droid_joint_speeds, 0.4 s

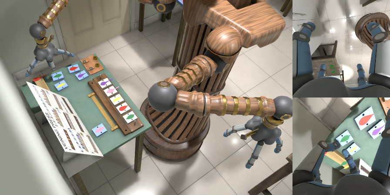R joints 49 98 -109 82 101 -73 -66, 766 -383 102, -1 1 -100, -11 99 1, 15, tips 0 -17 179, 145 0 158, 0 17 179, -146 0 158. L joints 14 107 72 132 -115 -91 -17, 148 625 346, 0 0 -100, 68 -74 0, 195, tips 0 110 179, 110 0 179, 0 -110 179, -110 0 179. Torso joints 280. Camera 831 803 1383, -31 -47 -83, -88 48 6

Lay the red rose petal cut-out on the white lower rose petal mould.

[-0.20, -0.17, -0.05, -0.53, 0.01, 0.00, -0.30, 0.92, 0.000, 0.000, 0.000, 0.000, 0.000, 0.000, 0.000, 0.000, 0.000, 0.000, 0.000, 0.000, 0.01, 0.01, 0.00, 0.00, -0.01, 0.00, -0.01, 0.00, 0.000, 0.000, 0.000, 0.000, 0.000, 0.000, 0.000, 0.000, 0.000, 0.000, 0.000, 0.000, -0.002]
